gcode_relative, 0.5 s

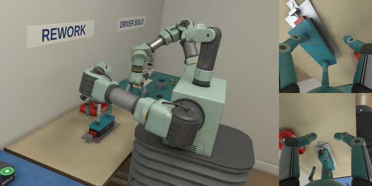R 372 -350 134, 0 -1 -100, -59 81 0, 51, tips 0 -33 147, 29 16 147, -29 17 147. L 477 -149 72, -2 0 -100, 100 -7 -2, 98, tips 0 57 146, 51 -28 145, -48 -29 146. Base. Camera -19 985 689, 24 -90 -35, -94 -31 14

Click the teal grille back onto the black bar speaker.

T1 G91 G1 X1.5 Y-0.5 Z-0.8 A0.0 B0.0 C0.0 S51.0
T2 G91 G1 X-0.4 Y2.4 Z49.4 A0.0 B0.0 C0.0 S98.4
T2 M100 (index) -1.2 -0.1 0.3
T2 M100 (middle) -1.5 0.0 0.3
